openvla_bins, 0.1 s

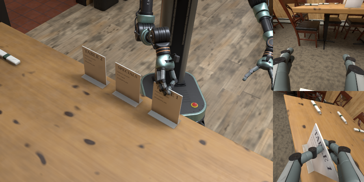R 136 -2 1351, 15 98 -10, -76 5 -64, 0, tips 0 3 137, 12 18 150, -12 17 150. L 646 -44 1728, -41 87 -25, -88 -31 36, 126, tips 0 75 145, 12 -74 147, -12 -74 147. Camera 1858, 3 -72 -69

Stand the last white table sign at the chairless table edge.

130 122 126 128 128 128 13 128 124 130 128 130 128 128 130 128 128 128 128 128 128 128 255 128 128 128 128 128 128 128 128 128
